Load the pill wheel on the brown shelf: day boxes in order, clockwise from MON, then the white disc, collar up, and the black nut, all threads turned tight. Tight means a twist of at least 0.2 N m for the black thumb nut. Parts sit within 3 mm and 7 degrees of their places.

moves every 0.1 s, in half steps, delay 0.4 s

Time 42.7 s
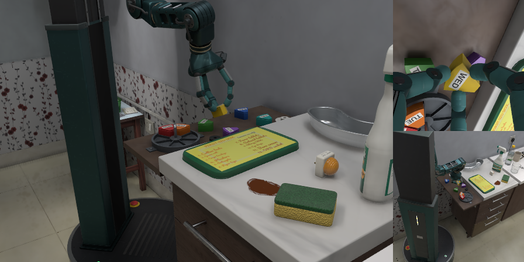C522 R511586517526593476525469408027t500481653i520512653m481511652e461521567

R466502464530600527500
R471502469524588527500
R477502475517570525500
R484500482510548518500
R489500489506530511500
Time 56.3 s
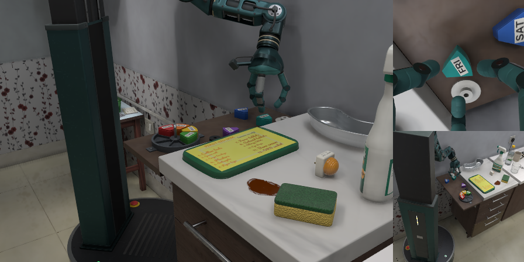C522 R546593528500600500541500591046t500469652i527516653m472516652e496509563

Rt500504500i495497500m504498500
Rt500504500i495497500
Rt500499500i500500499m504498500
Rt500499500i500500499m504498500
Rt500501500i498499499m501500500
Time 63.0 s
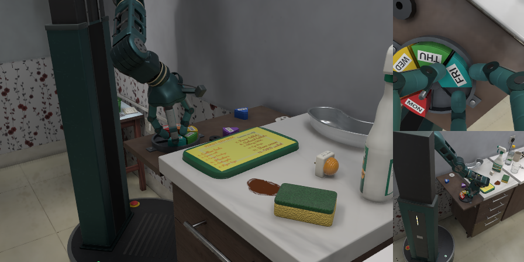C522 R483595487511599511422516440033t500474652i520512653m478512652e458504525

R500498500
R500488500e499486499
R500474500e499470499
R500464500e500462497
R499472501e500470500
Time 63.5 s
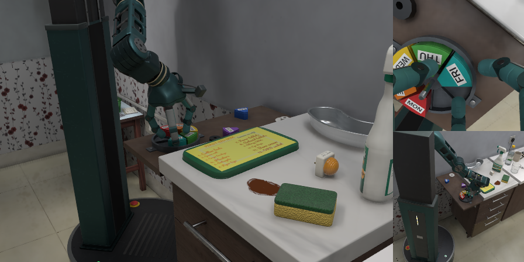C522 R483595487511599512422516440053t500465652i530517653m470517652e458504525

R499486501e500484500
hold
hold
R501494499
R501486501
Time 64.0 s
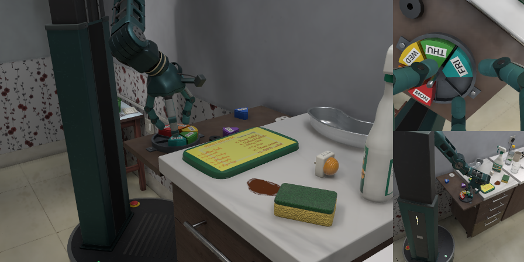C522 R483589488511599512422516440053t500465652i530517653m470517652e458498525

R507478510493496499500
R516476521483490494500
R529482539470482490500
R540490553460474486500
R553498572450464482500
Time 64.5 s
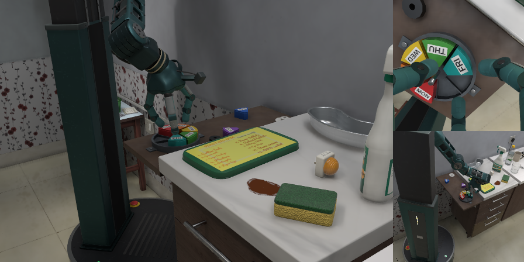C522 R483587487511599511422516440053t500465652i530517653m470517652e458498526

R569500587442454479500
R577500598446446483500
R580498598457444489500
R581500597476442499500
R583502595494442511500
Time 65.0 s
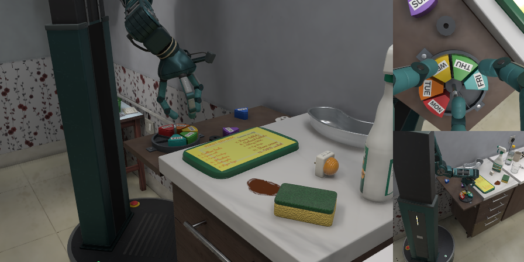C522 R493584500523596482439500421053t500465652i530517653m470517652e457512555

R584506591509442528500
R587512588517442542500
R580516579520448551500
R568518567520456551500
R549514550516468541500
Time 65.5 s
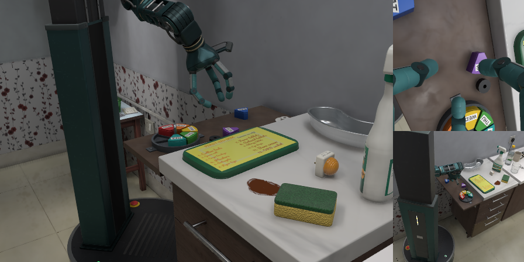C522 R517584528535591478492480402053t500465652i530517653m470517652e456515574

R530508532512480528500
R514504517507490515500
hold
hold
hold
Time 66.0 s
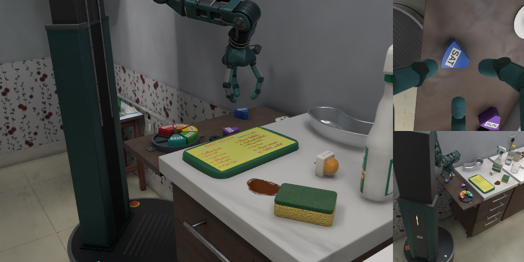C522 R531588544502600499531498405053t500465652i530517653m470517652e482509560

R501516499t500501500i499499500
R501532499t500505500i496497500m503498500
R501540499
R500538500t500505500i496497500m503498500
R500528500t500505500i496497500m503498500
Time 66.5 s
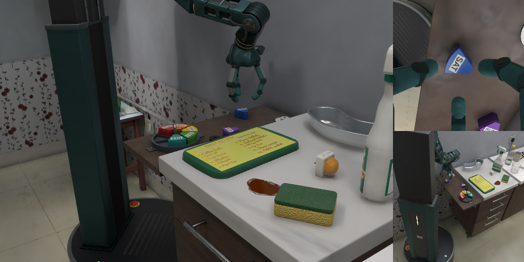C522 R532589545500600500532500405053t500465652i530517653m470517652e484507559

R500518500499498499500t500505500i496497500m503498500
R500508500t500505500i496497500m503498500
Rt500505500i495497500m503498500
Rt500505500i495497500m503498501
Rt500505500i495497500m503498501
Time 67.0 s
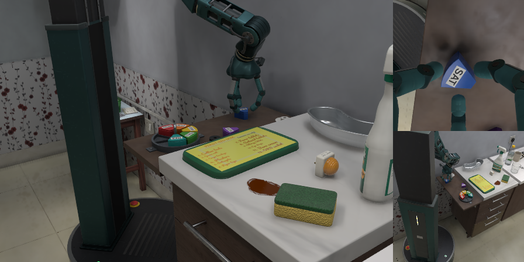C522 R532598545500600500532500405040t500473652i524514653m474515652e490504556

Rt500502500i498499500m504498500
Rt500499500i500500499m505497500
Rt500503499i496498498m503498499
Rt500508497i490494496m507496497
Rt500510496i488493495m509495495
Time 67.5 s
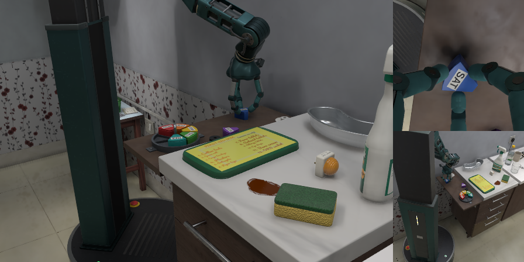C522 R532598545500600500533500405030t500477653i520511653m479512653e490504556

R500492500
R499482499501500499500m509495496
R491462494499492493500
R481448485493482485500
R467446476483472475500i489493495m510494496
R457452469474464469500t500510496i488492494m511494495
R449458464467456468500t500511495i486491493m512493494
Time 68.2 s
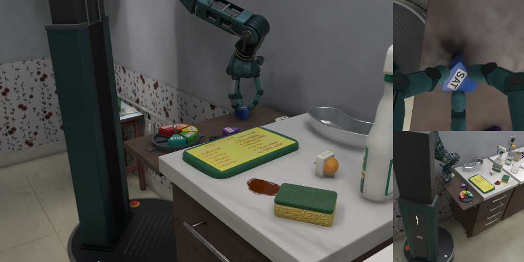C522 R532596544501600500533500406027t500479652i518510653m480512652e488505557

R432466444453438474500t500508497i490493495m509495496
R412474427438422484500t500505498i493495497m506496498
R402486417431416502500i493495497
R399494415428416519500t500506498i493495497
R400498410440416539500
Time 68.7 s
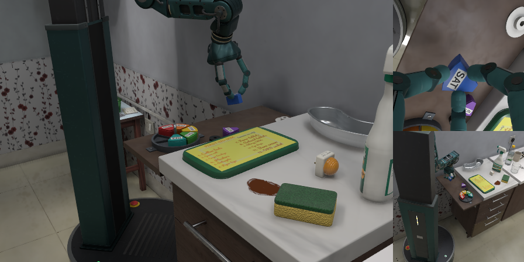C522 R521582534531593481561466429026t500480652i518510652m480512652e461515571

R403500410457418553500
R412502413479420555500
R417504416499420555500
R423502421512424548500
R430502431522432535500i493494497
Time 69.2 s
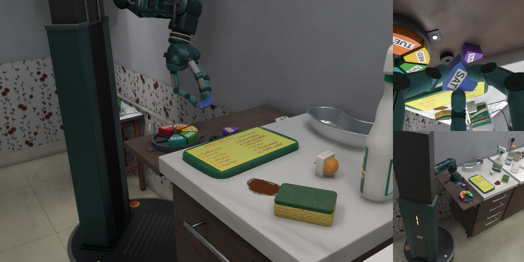C522 R495580512537585463593465512027t500479653i518510653m479512653e447515584

R446502447521446521500i493494497
R463502464514464511500i493494497
R483502483507482504500i493494497
R494500494503494503500i493494496
Ri493494496
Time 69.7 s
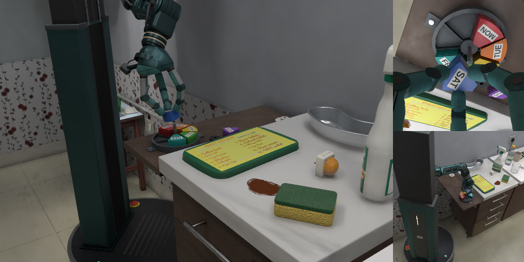C522 R477581495521597489577490564027t500479653i518510653m479512653e454515576

R500498500499500501500i493494496
R500500500i493494497
R500506500i493494497e499508501
R500520500i493494497e500520500
R500530500i493494496e500532500
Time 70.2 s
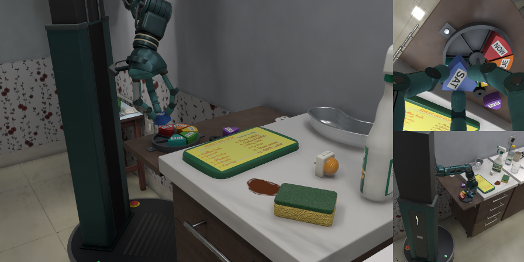C522 R474581492519598497569489572027t500479653i518510653m479512653e456515569

R500530500i493494496e500532500
R500520500i493494496m506496497e500522500
Ri493494497
R500500500i493494497
Ri493494496m506496497
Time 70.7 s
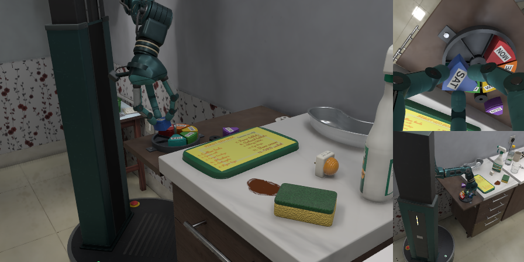C522 R474585492518598496569490572027t500479653i518510653m479512653e456518570

Ri493494496
Ri493494496
R501506499503500503500i493494496
R501516499506498506500i493494496
R501524499506498506500i493494496
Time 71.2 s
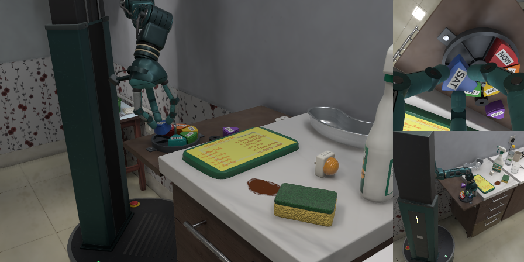C522 R474587492519598496569490572027t500479653i518510653m479512652e456521570

R503526500i493494497
R503522500501500501500i493494497
R499518501i493494497
R499514501i493493496
R499512501i493493496
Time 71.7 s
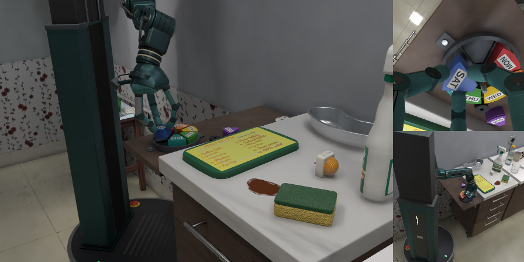C522 R474591492515599499568490572027t500479653i518510653m479512652e456521567

Ri493493496
Ri493493496
Ri493493496
Ri493493496
Ri494494497m505496498
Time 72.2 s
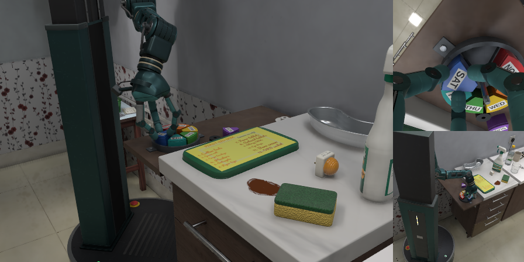C522 R474595492515599500568490572027t500479653i518510653m479512652e457521566

Rt500503499i497497499m503498499
R500502500t500499500i501500500m499500500
hold
Rt500498500i501501500m499501500
Rt500498500i502501500m498501500
Rt500497500i503502500m497502500
Rt500491500i508505500m492504500
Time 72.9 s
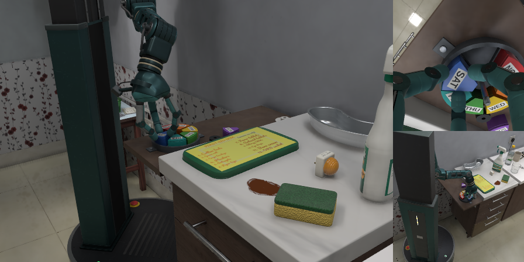C522 R474595492515599500568490572030t500478653i519511653m478512653e457521566

Rt500489500i510506500m491505500
Rm494504500
Rm498501500
hold
hold
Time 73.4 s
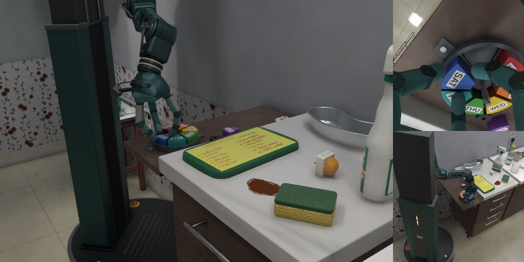C522 R474595492515599500568490572046t500469653i526515653m472516653e457521566

R499494501
R501484501
R514468506494504500500
R533454510490510499500
R564452521482518496500
R595460529479526493500
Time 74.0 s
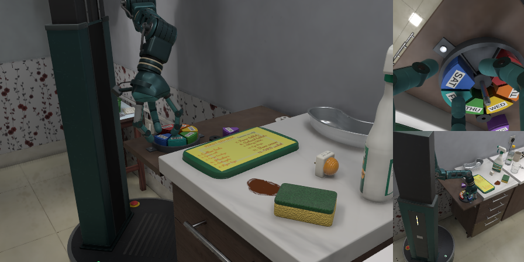C522 R474595492515599500568490572054t500465653i531518653m470517653e457521566

R619478536489530494500
R629494534501532499500
R626510529516530507500
R613522524527528515500
R591522519527522518500
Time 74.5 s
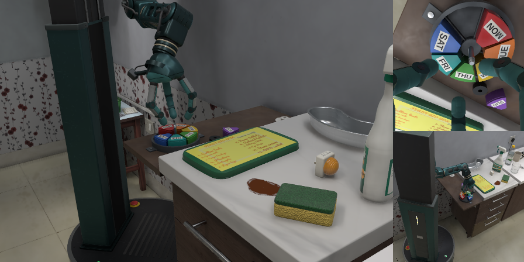C522 R486584496517598486577496564054t500465653i531518653m470517653e457521571

R562516514520514517500
R533508510513508510500
R511502506
hold
R497500500500500500500
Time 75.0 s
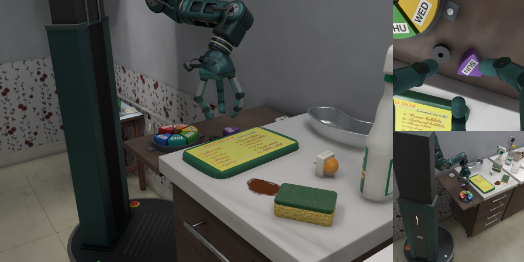C522 R515587503505600495591497542054t500465653i531518653m470517653e479515556

hold
Rt500502500i498499500m501500500
R503510500t500506500i494497500m505497500
R500526500
R500538500t500506500i494497500m505497500
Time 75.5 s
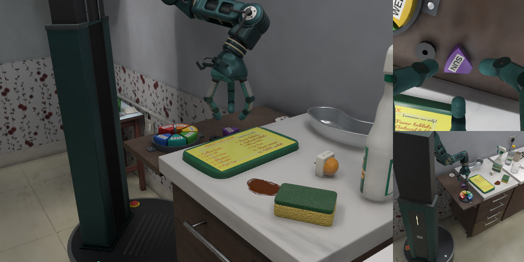C522 R519588505501600500592499539054t500465653i531518653m470517653e486511551

R501542499t500506500i494497500m505497500
R501534499500500500500t500506500i494497499m505497500
R500522500t500506500i494497499m505497500
R500512500t500506500i494497500m505497500
Rt500501500i495497500m505497500
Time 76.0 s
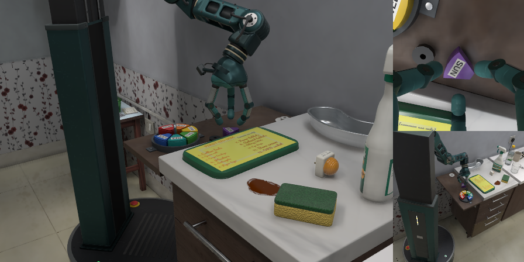C522 R519594505500600500592500539040t500472653i525514653m475515653e489508548

Rt500502499i498499499m501499499
Rt500506497i493496496m506496497
Rt500511496i489493494m511493494
Rt500511495i487492493m513492493
Rt500506498i493496497m507496497
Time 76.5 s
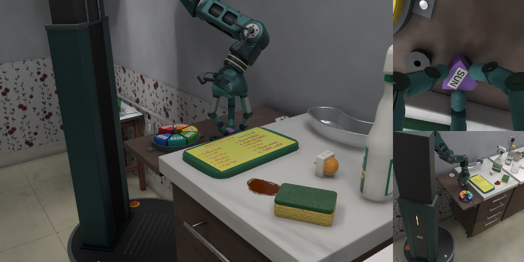C522 R520598505500600500592500539028t500478653i519511654m480511653e491506547

hold
hold
R499496501
R500488500
R494474500497502497500
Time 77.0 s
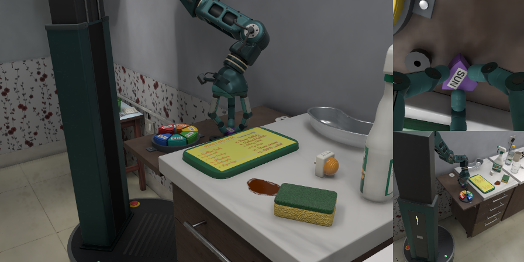C522 R520598505500600500592500539026t500479652i519511652m481511652e491506547

R484460499494504492500
R472452500490506487500
R458448500486510480500
R446450500480514475500
R432452498477518472500
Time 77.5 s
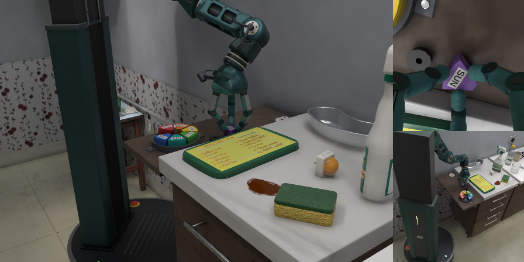C522 R519594504502600499592499538026t500479653i519511652m481511652e485511551

R409456495477526469500
R388464494483530469500
R377488491500532477500
R380512488518530487500
R395532487532526495500
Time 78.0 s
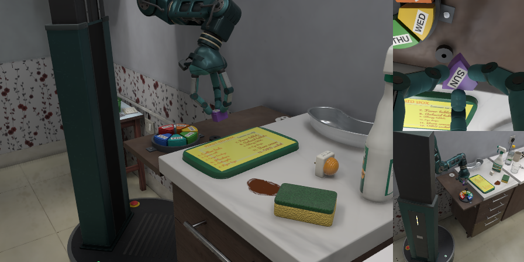C522 R506581504521596482595485528026t500479653i519511652m481511652e462521568

R415542487540520500500
R441536492533514501500
R463524495521508501500
R483510500
R496502501504500501500i493495497
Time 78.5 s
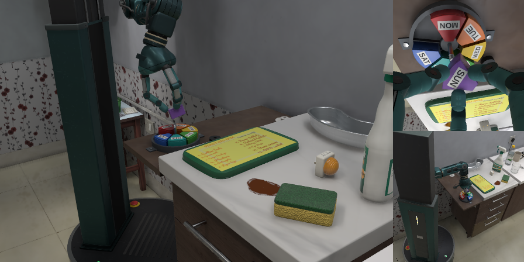C522 R477582501530594485595470500026t500479653i519511652m481511652e455521570

R500500503i493495497
Ri493495497
R501502499499500501500i493495497
R500510497499502507500
R501520499499502513500
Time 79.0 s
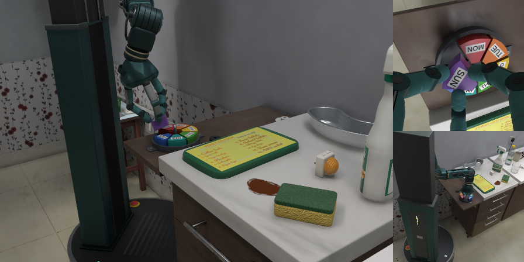C522 R470587501529596498595471491026t500479653i519511652m481511652e456521565

R500524500
R501524501500500506500
R500520500
R501516499500500500500
R500512500
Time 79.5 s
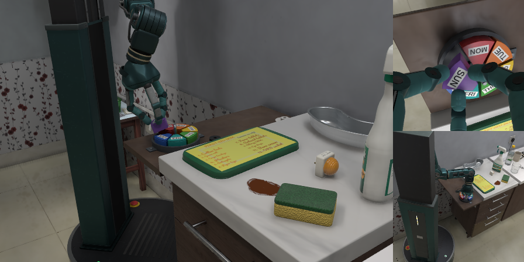C522 R470589501525597497596475490026t500479653i519511652m481511652e457520564

R500510500
hold
hold
Ri494495497m506496498
Rt500503499i497498499m503498499
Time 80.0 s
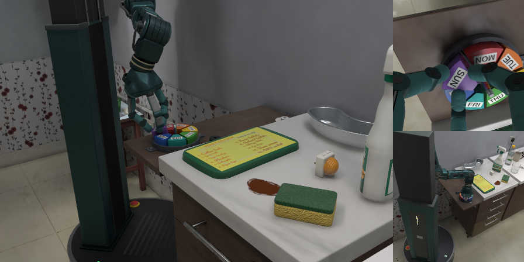C522 R470594500523597497597477490026t500479653i519511652m481511652e457520563

R500502500t500499500i501500500m500500499
Rm499500500
Rt500498500i501501500m499501500
Rt500498500i502501500m498501500
Rt500497500i503502500m497502500
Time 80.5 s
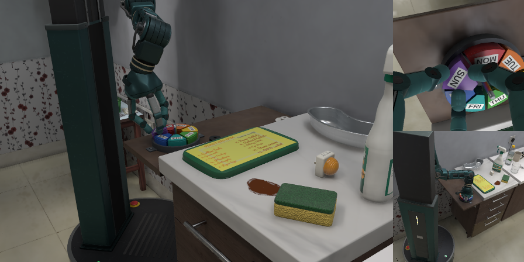C522 R470595500523597497597477490027t500479653i519511652m481511653e457520563

Rt500491500i508505500m492504500
Rt500489500i510506500m490506500
Ri510506500m493504500
Ri505503500
hold
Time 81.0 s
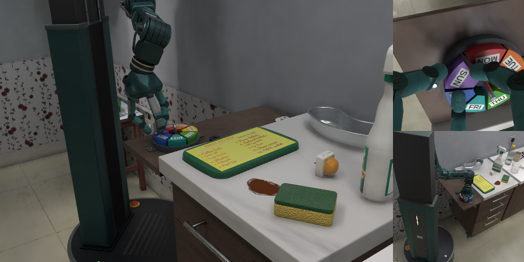C522 R470595500523597497597477490032t500476653i521512653m479512652e457520563

R500498500t500504500i497498500m503498500
R500492500t500503499m503498499
R501484501500498500500t500507498i493496498m508496498
R510472504493492499500t500502500i498499500m502499500
R521464510482484499500t500504499i496498499m504498499
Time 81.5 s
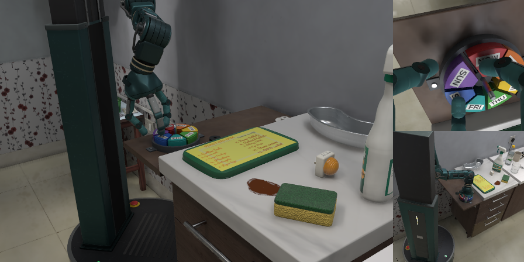C522 R470595500523597497597477490054t500465653i531518652m470517653e457520563

R543470519467468499500t500499501i501500501m498501501
R562482528452452498500
R585492536438436498500t500498501
R601498540429426498500
R609500543431420499500
